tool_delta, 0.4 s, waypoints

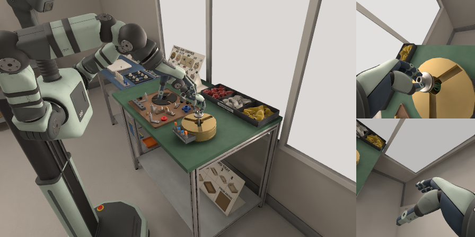R -28 304 600, 0 100 0, 100 0 6, 81, tips 13 -10 103, 18 89 104, 3 89 105, -11 90 102. L 63 621 1019, 0 100 -1, -98 0 -20, 11, tips 13 -27 104, 21 -50 105, 4 -50 105, -8 -36 46. Base. Camera 762, -4 54 84, 100 7 0

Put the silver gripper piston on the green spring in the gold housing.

R500500500500500500500 L498501503500500500489t501487496i498507498m500506497r500500500 B500500500
